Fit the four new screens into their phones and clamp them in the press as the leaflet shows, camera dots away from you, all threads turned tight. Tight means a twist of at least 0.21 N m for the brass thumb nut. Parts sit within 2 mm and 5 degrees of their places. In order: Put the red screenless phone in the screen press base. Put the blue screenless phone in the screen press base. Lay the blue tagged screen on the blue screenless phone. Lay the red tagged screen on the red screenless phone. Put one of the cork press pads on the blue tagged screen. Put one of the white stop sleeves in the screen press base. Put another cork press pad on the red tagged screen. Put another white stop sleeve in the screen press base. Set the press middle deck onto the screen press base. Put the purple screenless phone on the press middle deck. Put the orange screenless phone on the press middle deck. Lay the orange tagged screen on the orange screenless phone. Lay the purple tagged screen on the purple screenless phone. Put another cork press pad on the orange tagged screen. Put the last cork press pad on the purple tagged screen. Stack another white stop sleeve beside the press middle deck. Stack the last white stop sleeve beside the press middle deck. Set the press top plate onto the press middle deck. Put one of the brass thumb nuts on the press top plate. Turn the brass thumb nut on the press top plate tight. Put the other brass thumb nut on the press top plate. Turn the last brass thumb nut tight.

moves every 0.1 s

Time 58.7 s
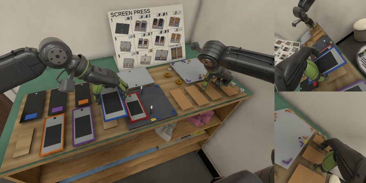C546 R584607361501600500594499534061t515509624i523585626m506585625r490540567l479539560e614554298 L480592328501600500405501469072t515497625i524410625m507410625r490459557l479459552e397552277 E481546

L549498516e541494528
L550498517t501479499r500498499l500499499e543493525
L549498516
L549499516
L546499516
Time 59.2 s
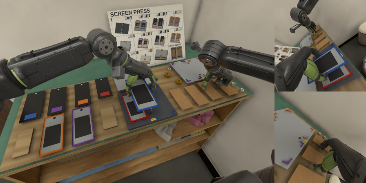C546 R584606361501600500594499534061t515509624i523585626m506585625r490540567l479539560e614554298 L506591337501600500405501469072t515497625i524410625m507410625r490457556l478458551e420550290 E481546

L543501514
L531508510
L519516506e522505504
Re500499500 L508522503e510509501
L502523500
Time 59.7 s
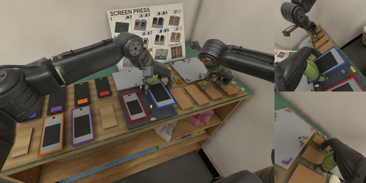C546 R584606361501600500594499534061t515509624i523585626m506585625r490540567l479539560e614554298 L521597343501600500405501469072t515497625i524410625m507410625r490457556l478458551e435552294 E481546

L499521499
L499516499
L499508498
L500503498
L499500499t502479499m499510499
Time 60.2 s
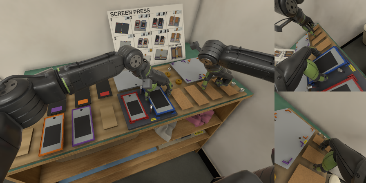C546 R584606361501600500594499534061t515509624i523585626m506585625r490540567l479539560e614554298 L521605343501600500405501469072t515497625i524410625m507410625r490457556l478458551e435557294 E481546

hold
hold
hold
hold
L500501498
L500505498501499501500
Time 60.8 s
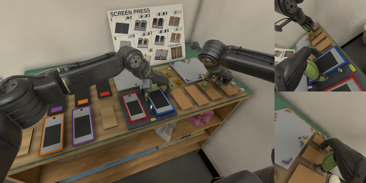C546 R584606361501600500594499534061t515509624i523585626m506585625r490540567l479539560e614554298 L521606343501600500405501469072t516497625i524410625m506410625r490457556l478458551e435558294 E481546

L500506498
L500505499t500484500i499508500m500508499
Lt500495500i500503500m500503500
L499500499t500501500i500499500m500499500
Lt500503500i500497500m500497500
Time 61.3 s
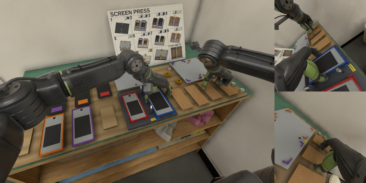C546 R584606361501600500594499534061t515509624i523585626m506585625r490540567l479539560e614554298 L522609343500600501405501468074t515498624i524409625m506409625r490457556l478458551e435559294 E481546

Lt500504500i500495500m500495500
Lt500504500i500495500m500495500r500502504l500502504
Lt500502500r500501504l500501503
Li500499500r500502506l501502505
Lr500500504l500500503
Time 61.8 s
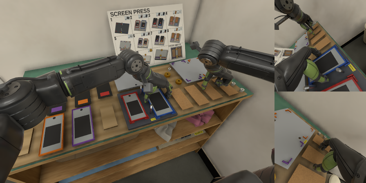C546 R584606361501600500594499534061t515509624i523585626m506585625r490540567l479539560e614554298 L522609343500600501405501468084t515503624i524404625m506404625r490459560l478460555e435559294 E481546

Lr500500503l500500503
Lr500500502l500500502
Lr500500502
Lr500500502
Ll501500501
Lr500501501
Lr500501501
Ll500501501
L499497498
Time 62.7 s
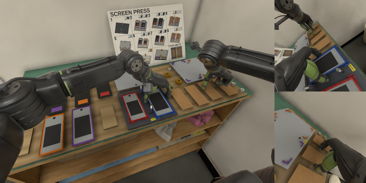C546 R584606361501600500594499534061t515509624i523585626m506585625r490540567l479539560e614554298 L522609343500600501405501468084t515503624i524404625m506404625r490460566l479460559e435559294 E481546

L499488498
L499477499
L499467499
L496463499t500499500i500501500m500501500e500479500
L483468498t500494501i500503501m500503500r500500499l500500499e487482497
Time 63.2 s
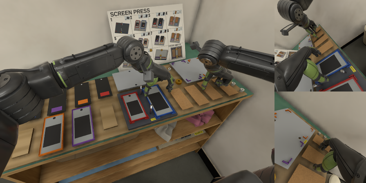C546 R584606361501600500594499534061t515509624i523585626m506585625r490540567l479539560e614554298 L521598343500600501405501468084t515503624i524404625m506404625r490460566l479461560e435552294 E481546

L468479498t500499500i500501500m500501500r499500500l501500500e474490494
L454489497r499500500e465497492
L446495497499500500500r500500501e458502487
L444499496e460504486
L444500496
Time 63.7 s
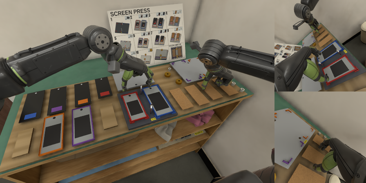C546 R584606361501600500594499534061t515509624i523585626m506585625r490540567l479539560e614554298 L497590342500600501405501468081t515501624i524405625m506405625r490460566l479461560e415550288 E481546

L444499496
L445498497
L444499496e468504479
L443500496e470503478
L444499496e474505480
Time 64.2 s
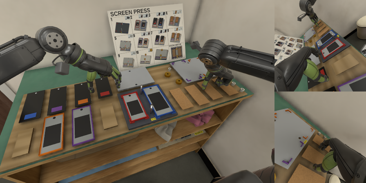C546 R584606361501600500594499534061t515509624i523585626m506585625r490540567l479539560e614554298 L467590340501600501405501468081t515502624i524405625m506405625r490460567l479461560e396553277 E481546

L444500497e477505480
L444499497e480502481
L445499496e482502481
L444499497e485503483
L444499497e488503486
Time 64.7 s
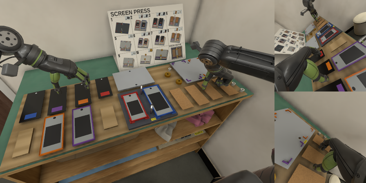C546 R584606361501600500594499534061t515509624i523585626m506585625r490540567l479539560e614554298 L437590339501600501405501468081t515502624i524405625m506405625r490460567l479461560e385555266 E481546

L444499497e490500488
L444499496e492499491
L444499496e494498493
L444499496499500500500e497496497
L448499497
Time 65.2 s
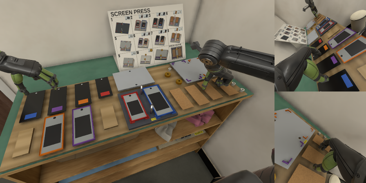C546 R584606361501600500594499534061t515509624i523585626m506585625r490540567l479539560e614554298 L407590338501600500405501468081t515502624i524405625m506405625r490460567l479461560e381555261 E481546

L455502497
L467510498
L479518498
L490524499
L496526499
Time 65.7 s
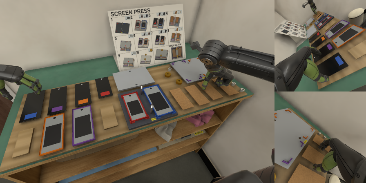C546 R584606361501600500594499534061t515509624i523585626m506585625r490540567l479539560e615554298 L391597338501600500405501468081t515502624i524405625m506405625r490460567l479461560e382557262 E481546

L499523499
L500517499
L500509499
L500504499
hold
